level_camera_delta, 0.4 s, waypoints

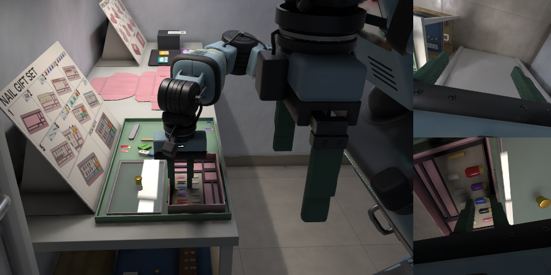R -50 506 749, 0 100 0, -100 0 -5, 28. L 91 203 326, 0 100 0, 5 0 -100, 110. Base. Camera 536, 1 46 89, 100 -2 0

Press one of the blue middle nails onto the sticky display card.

R500504500500500500501 B500500500
